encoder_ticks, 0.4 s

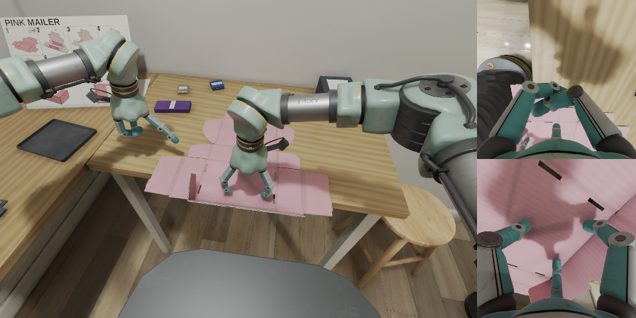R joints 92 6 -105 90 -115 90 57, 473 40 825, 0 0 -100, -100 1 0, 90, tips 0 -52 146, 46 27 147, -46 27 147. L joints 92 48 -95 84 -132 112 31, 550 368 881, -1 15 -99, 85 52 7, 88, tips 0 -29 102, -12 8 121, -97 -56 127. Torso joints 306. Base. Head 8 48. Camera 104 13 1338, 66 9 -75, 14 -99 0
3091,2116,856,3067,742,3068,2700,90,0,-52,146,46,27,147,-46,27,147,3093,2597,962,3005,551,3321,2400,88,0,-29,102,-12,8,121,-97,-56,127,306,0,0,2048,2139,2595

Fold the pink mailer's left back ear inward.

3088,2126,831,3160,643,3041,2821,89,0,-52,146,45,26,147,-46,26,147,3072,2555,969,2907,560,3285,2365,88,0,-28,102,-14,8,120,-97,-56,127,305,0,0,2048,2140,2595
